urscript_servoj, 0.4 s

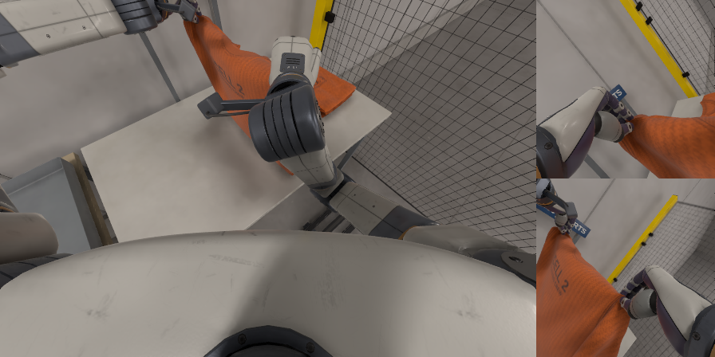R joints 41 -6 -49 137 -39 -115 26, 464 -32 1277, 64 -8 -76, 76 -9 65, 0, tips 15 45 121, 18 59 126, 3 58 126, -12 51 122, -28 53 109. L joints 106 48 -107 92 27 -31 78, 752 204 1277, 63 -14 -77, -75 16 -64, 0, tips 15 -36 124, 22 -51 126, 2 -50 126, -12 -48 122, -28 -49 109. Torso joints 822. Base. Head 0 63. Camera 113 0 1513, 45 0 -89, 0 -100 0
servoj([0.7208, -0.1113, -0.8569, 2.3960, -0.6840, -2.0089, 0.4600]) # right
rq_move(255) # right
set_thumb([0.015, 0.045, 0.121]) # right
set_index([0.018, 0.059, 0.126]) # right
set_middle([0.003, 0.058, 0.126]) # right
set_ring([-0.012, 0.051, 0.122]) # right
set_little([-0.028, 0.053, 0.109]) # right
servoj([1.8512, 0.8307, -1.8661, 1.6078, 0.4761, -0.5379, 1.3672]) # left
rq_move(255) # left
set_thumb([0.015, -0.036, 0.124]) # left
set_index([0.022, -0.051, 0.126]) # left
set_middle([0.002, -0.050, 0.126]) # left
set_ring([-0.012, -0.048, 0.122]) # left
set_little([-0.028, -0.049, 0.109]) # left
set_torso([0.822])
set_base([0.000, 0.000, 0.0000])
set_head([0.0014, 1.1005])

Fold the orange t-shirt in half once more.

servoj([0.6893, -0.1156, -0.8415, 2.4066, -0.6362, -2.0138, 0.4478]) # right
set_thumb([0.019, 0.070, 0.108]) # right
set_index([0.020, 0.038, 0.117]) # right
set_middle([0.004, 0.047, 0.121]) # right
servoj([1.8295, 0.8437, -1.8628, 1.6218, 0.4643, -0.5482, 1.3736]) # left
set_thumb([0.019, -0.072, 0.106]) # left
set_index([0.018, -0.028, 0.115]) # left
set_middle([0.005, -0.039, 0.119]) # left
set_ring([-0.012, -0.047, 0.121]) # left
set_base([0.000, 0.000, 0.0001])
set_head([-0.0003, 1.0980])
